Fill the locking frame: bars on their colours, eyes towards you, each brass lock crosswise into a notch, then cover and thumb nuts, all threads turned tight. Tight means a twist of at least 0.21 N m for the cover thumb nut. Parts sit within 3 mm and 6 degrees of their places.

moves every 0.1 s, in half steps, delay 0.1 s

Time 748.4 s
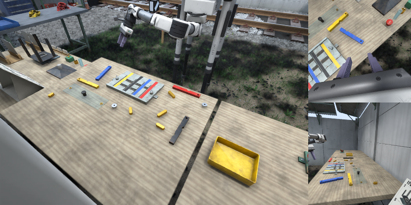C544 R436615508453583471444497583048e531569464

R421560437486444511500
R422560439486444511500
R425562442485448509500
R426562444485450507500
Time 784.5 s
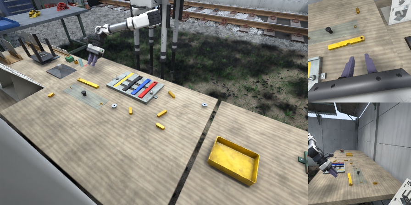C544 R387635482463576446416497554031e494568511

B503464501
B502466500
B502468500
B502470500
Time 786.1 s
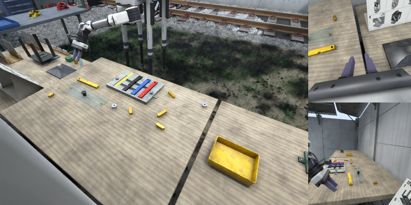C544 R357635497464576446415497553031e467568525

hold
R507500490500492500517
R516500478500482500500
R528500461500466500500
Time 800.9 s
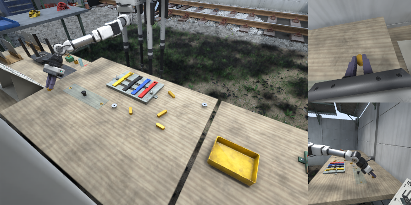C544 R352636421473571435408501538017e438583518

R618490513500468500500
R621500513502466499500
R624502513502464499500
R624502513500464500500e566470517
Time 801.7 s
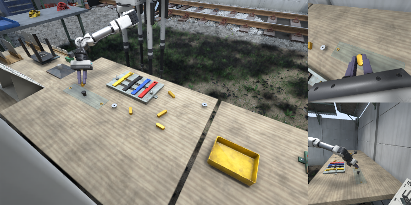C544 R401634426507571430401500490017e467572524

R621500513502462499500
R621500513502460499500
R621500513500462500500
R621500513500462500500e537486522
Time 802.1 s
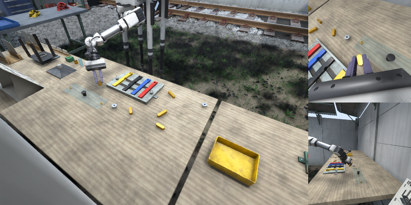C544 R427634429526571435407500463017e476570528

R619500514500462500500
R618500513500464500500
R619500514500466500500
R619500514500466500500
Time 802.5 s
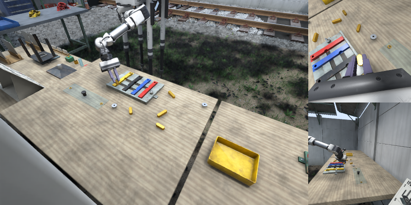C544 R452634431542571444420500440017e484568532

R619500514502466499500
R615502512502468499500
R610506511499472498500
R593518509499476498500
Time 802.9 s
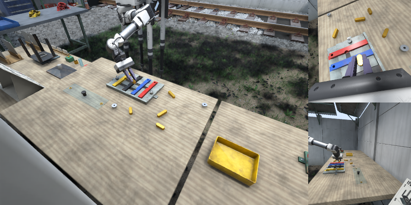C544 R476635434554572456436500423017e490569536

R573528509500482500500
R542532505500488500500
R520528503500492500500
R503516500
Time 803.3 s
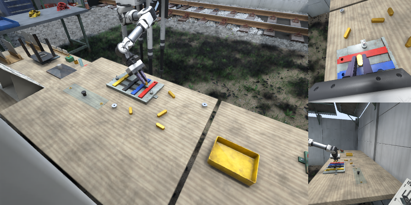C544 R490640435559571462446500416017e492573536

hold
hold
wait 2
R500500500
R498504501
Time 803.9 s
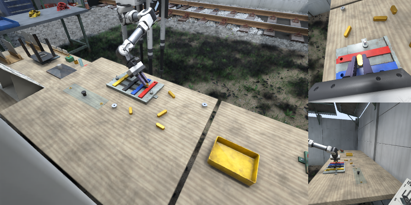C544 R490642435559571463447500415017e492573536

R498508501499500498500
R498510501
R500510503
R500510503
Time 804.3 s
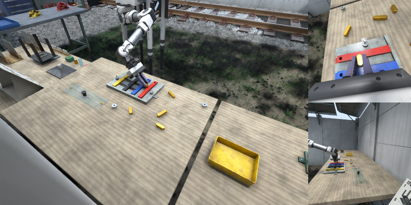C544 R489643436560571462447500415017e492574536

R500510503
R500510500
R500510500
R500510500
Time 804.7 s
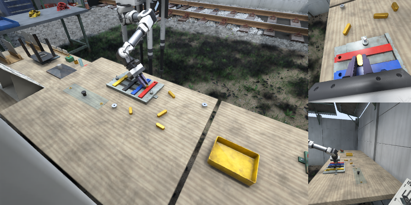C544 R489646436560571463447500415017e492575535

R500510500
R499510498
R499508498
R500506500
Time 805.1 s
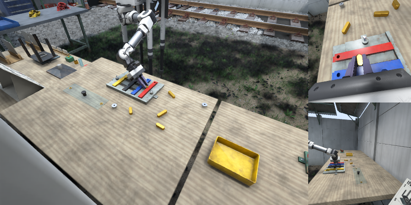C544 R489648436560571463447500415017e492577535

R500504500
hold
hold
R500502500500500500510
R500500500500500500507
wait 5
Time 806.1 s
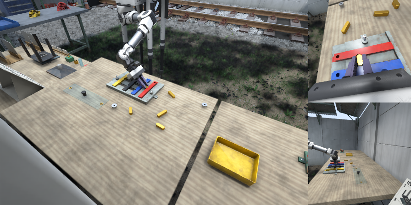C544 R489648436560571462447500415024e492577535

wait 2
E508499
E529498
E562495
E596493
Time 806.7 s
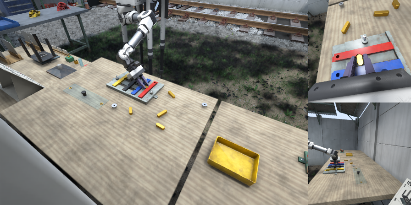C544 R489648436560571462447500415024e492577535

E624491
E640490
E641490
E627491
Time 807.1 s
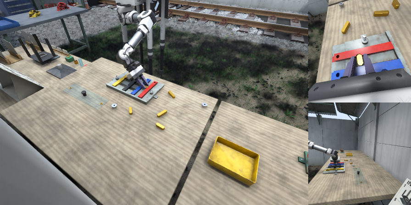C544 R489648436560571462447500415024e492577535

E599493
E562495
hold
hold
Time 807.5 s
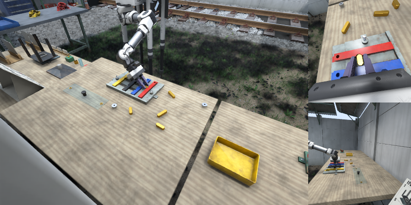C544 R489648436560571462447500415024e492577535

hold
hold
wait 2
R500488500
R502474501500502500500
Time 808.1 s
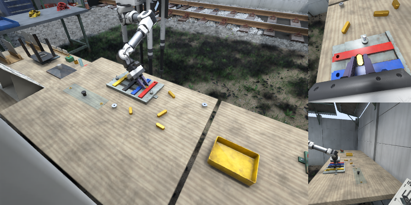C544 R489648436560571462447500415024e492576535

R509456499500506500500
R523448495499510502518
R551456486499520502500
R581470479500530500500
